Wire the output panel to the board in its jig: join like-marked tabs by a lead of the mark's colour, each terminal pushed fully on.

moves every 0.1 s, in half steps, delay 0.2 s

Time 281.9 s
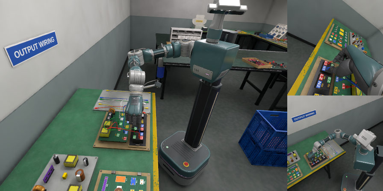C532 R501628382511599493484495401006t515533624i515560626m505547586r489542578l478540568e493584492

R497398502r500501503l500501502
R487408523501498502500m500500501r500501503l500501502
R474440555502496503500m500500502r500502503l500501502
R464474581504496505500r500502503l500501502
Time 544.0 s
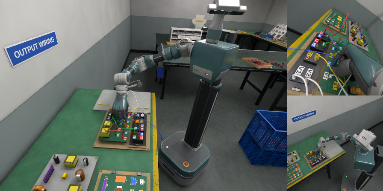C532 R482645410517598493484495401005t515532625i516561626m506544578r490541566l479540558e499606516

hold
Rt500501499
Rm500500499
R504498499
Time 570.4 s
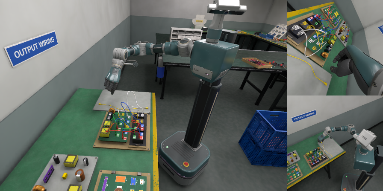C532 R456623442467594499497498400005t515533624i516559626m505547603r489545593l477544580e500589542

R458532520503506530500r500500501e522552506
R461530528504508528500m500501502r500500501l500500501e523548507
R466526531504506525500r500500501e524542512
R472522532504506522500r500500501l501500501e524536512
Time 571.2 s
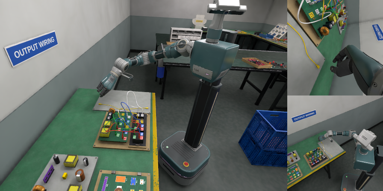C532 R440634453438579506490499400006t515533624i516561626m505547605r489545595l477543582e509607546

R501498502501500502500r500500501
Rr500500501l500500501
Rm500501502r500500502l500500501
Rt500502500i500498500m500499499r500498498l501498498
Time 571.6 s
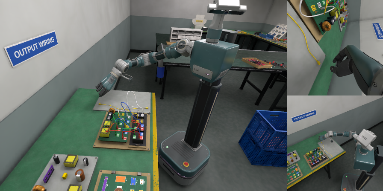C532 R439634454436577507489500401006t515533624i516561626m505548607r489545596l478544583e509607546

R504506499i500498499m501495468r501495469l501495476
R504518499t501507498i501493498m501496467l501496476
R504526499t500503500i500497500
R504528499t500503500i500499500
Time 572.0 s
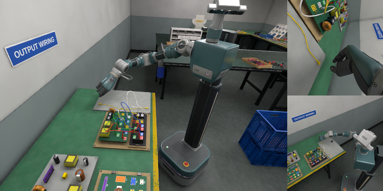C532 R439635454436577507489500401000t515535624i516559625m506542587r490539577l479539569e510608546

R504528499t500505499i500496499m500500497r500500497l500500498
R504528499t500501500i500499500m500500499r500500499l500499500
R504528499t500503499i500496499m500500499r500500499l501500499
R504526499t500497501i500502501m500500501r500500501l501500501
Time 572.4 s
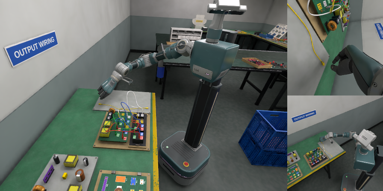C532 R439642454436577507489501401000t515540624i516554624m506544574r490540565l478540559e511610546

R503520500
hold
hold
hold
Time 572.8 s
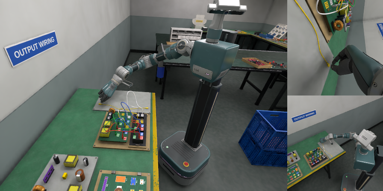C532 R439647454436577507489501401000t515538624i516556625m506544574r490540566l479539560e512612545

hold
hold
R502496499
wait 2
R504500499
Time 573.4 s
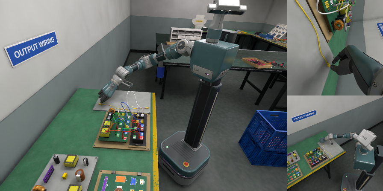C532 R439646454436577507489501401000t515538624i516556625m506544574r490540566l479539560e512612545

R504512499500502500500
R503524498
R494522499
R484514499
R476504501
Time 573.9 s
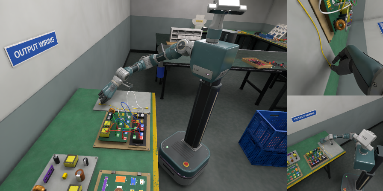C532 R439650454437577508488500401000t515538624i516556625m506544574r490540566l479539560e513613544

R473500501500498503500
R471500502501496502500
R471500502500496500500
R470500503500496500500
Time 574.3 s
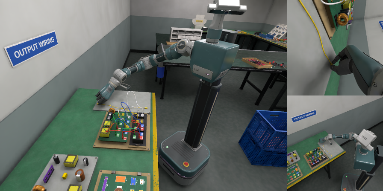C532 R434651454436576507489500401000t515538624i516556625m506544574r490540566l479539560e511613542

R472498504i499500500
R483498501
R494498499t500501500
R503498500
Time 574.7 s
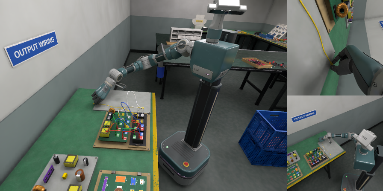C532 R427651455436577506491501400000t515537624i516556626m506544574r490540566l479539560e509611540

hold
hold
hold
hold
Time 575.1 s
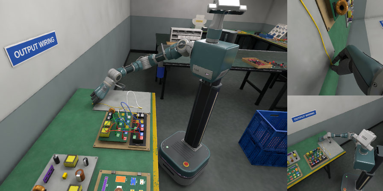C532 R427651455436577506491501400000t515538624i516556626m506544574r490540566l479539560e509611540

R504500499
hold
hold
hold
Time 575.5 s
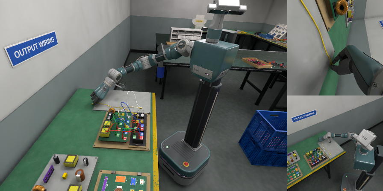C532 R427651455436577506491501400000t515538624i516556626m506544574r490540566l479539560e509611540

Rt500494500i500505500
Rt500492500i499508500
Ri499507500
Rt500496500
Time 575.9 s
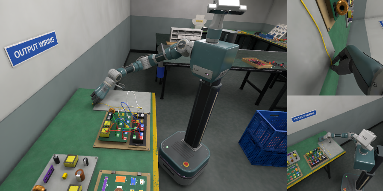C532 R427651455436577506491501400000t515536624i516558625m506544574r490540566l479539560e509611540

hold
hold
hold
hold
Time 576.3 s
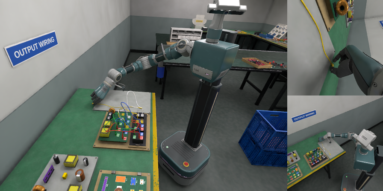C532 R427651455436577506491501400008t515530624i515563625m506544574r490540566l479539560e509611540

R497506500493498501500
R491512502488496501500
R494510505
hold
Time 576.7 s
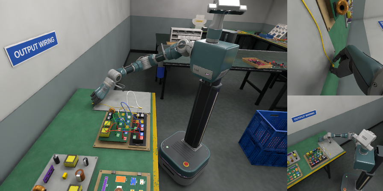C532 R426653455436577502493496400008t515530624i515563625m506544574r490540566l479539560e509612540

hold
hold
R504498499t500505500i500495500
R504496499
Rt500506500i501494500
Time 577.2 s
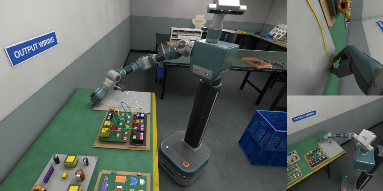C532 R425653455436576501493496400007t515531624i515563626m506544574r490540566l479539560e510612541

Rt501505500i501494500
Rt500503500
Rt501504498i501495498m500500499r500500499l500500499
Rt501509496i501492496m500500497r500500497l500500497
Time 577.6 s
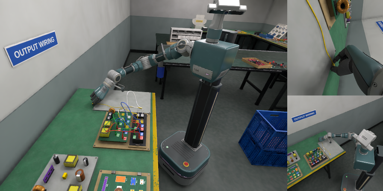C532 R426653455436576501493496400001t515535625i516558626m506544574r490540566l479539560e510612541

Rt501511496i501491496
Rm500500497r500500497l501500497
Rm500500497r500500497l501501498
R504496499t502512496i502489496m500500497l501501498
